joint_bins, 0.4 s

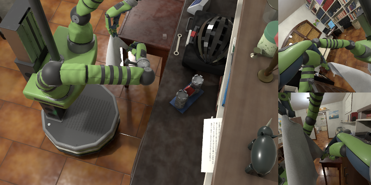R joints 5 21 21 91 42 88 -60, 449 -53 1330, -64 36 -68, 17 93 34, 0, tips 16 44 145, 14 53 145, 6 33 70. L joints -8 32 59 61 10 91 -77, 403 -97 1492, 0 -36 -93, 73 63 -25, 0, tips 16 -32 147, 15 -43 145, 7 -36 67. Torso joints 527. Camera 739 -908 2548, -13 47 -88, 96 28 1

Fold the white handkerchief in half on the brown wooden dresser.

128 128 128 128 128 128 128 0 128 128 128 128 128 128 128 128 128 128 128 128 128 128 128 128 0 128 128 128 128 128 128 128 128 128 128
